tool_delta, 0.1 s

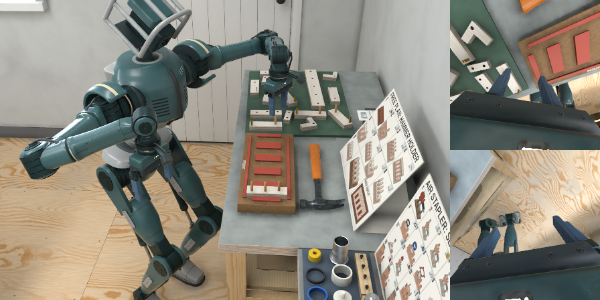R -224 857 1086, 0 100 0, -59 0 -81, 110. L 168 892 1563, 1 100 -1, -67 0 -75, 58. Base. Camera 1899, -2 56 83, 100 3 0

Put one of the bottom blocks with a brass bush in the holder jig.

R500500500 L472450501501499511500
